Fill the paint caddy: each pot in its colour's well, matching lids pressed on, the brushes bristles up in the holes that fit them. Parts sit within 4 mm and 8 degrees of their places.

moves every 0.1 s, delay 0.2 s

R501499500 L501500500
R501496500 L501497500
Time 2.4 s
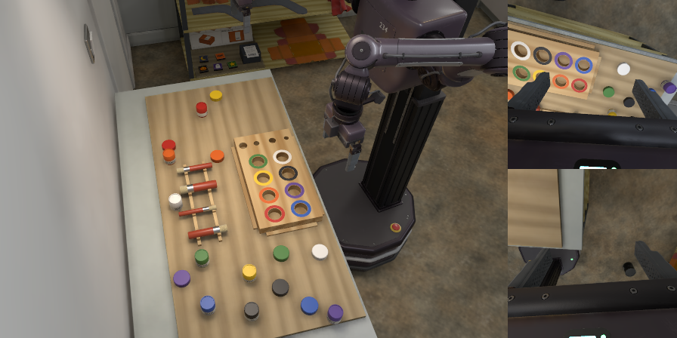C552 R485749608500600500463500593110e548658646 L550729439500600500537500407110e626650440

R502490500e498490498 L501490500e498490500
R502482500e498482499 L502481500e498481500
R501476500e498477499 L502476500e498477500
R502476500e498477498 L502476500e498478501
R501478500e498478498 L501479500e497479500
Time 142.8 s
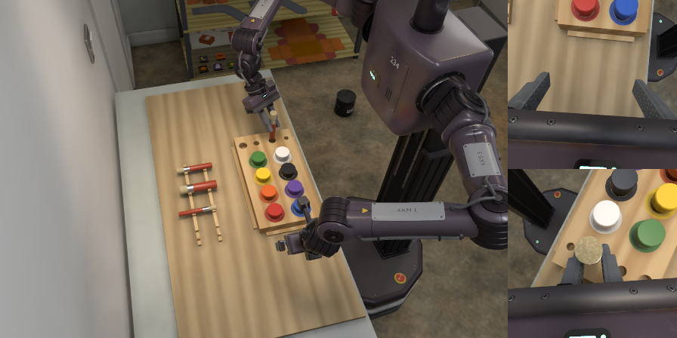C552 R513776504539583459427500431021e525694592 L527767397489588547597500523110e607682361

R501513501
R501515500
R501512501
R501507501500500500510
R501503501500500500508
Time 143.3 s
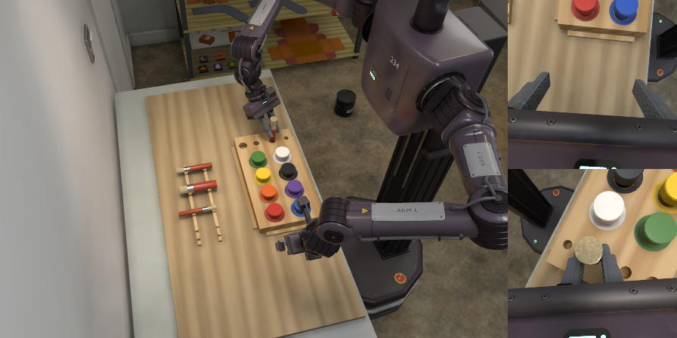C552 R514784504539583459427500431021e524696591 L527767397489588547597500523110e607682361

hold
hold
hold
hold
R500498501
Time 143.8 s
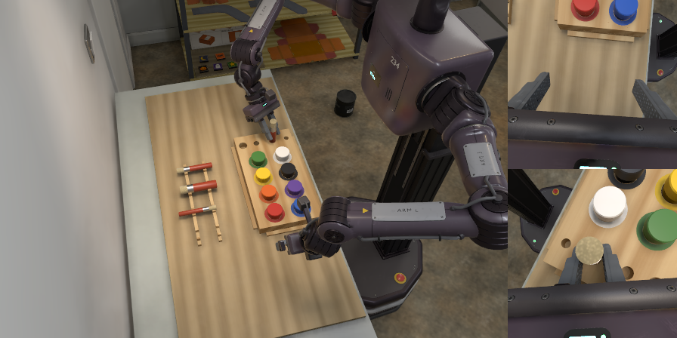C552 R514786504539583459427500431024e524697591 L527767397489588547597500523110e607682361

R498491504
R494483508
R489474512
R484468514500499500500
R478469510501496502500
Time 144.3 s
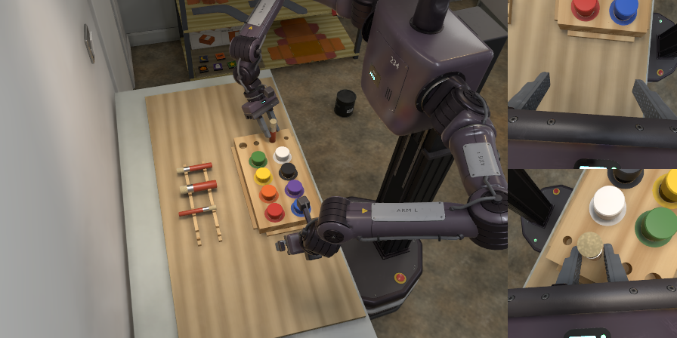C552 R513783505539583459427500431029e524696592 L527767397489588547597500523110e607682361

R474474502502492504507
R471482491503488506500e475483470
R468489483503485508500e471479461
R468495479503484510500
R470500477503484510500
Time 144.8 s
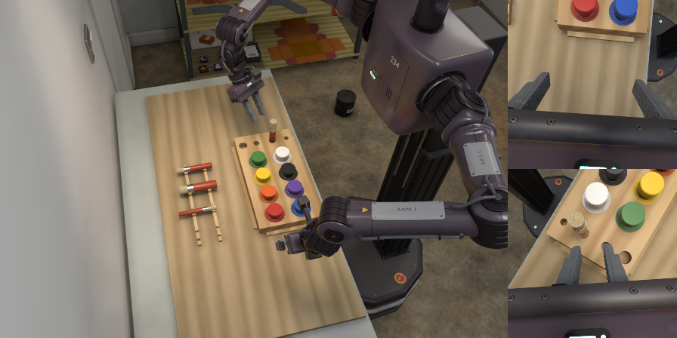C552 R499768508538586466436498424029e520688587 L527767397489588547597500523110e607681361

R471503475502485510500
R471504474501485511500
R472507473500484511500
R472508471499484511500
R473510470499484511500
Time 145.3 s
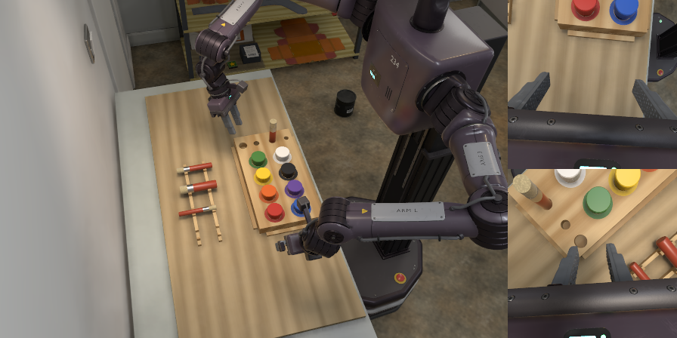C552 R482768495530593480462492408036e509682564 L527767396489588547597500523110e607681360

R473511469498485511500
R473513468497485510500
R473514468497485510500
R475515468496485510500
R476516469496486510500
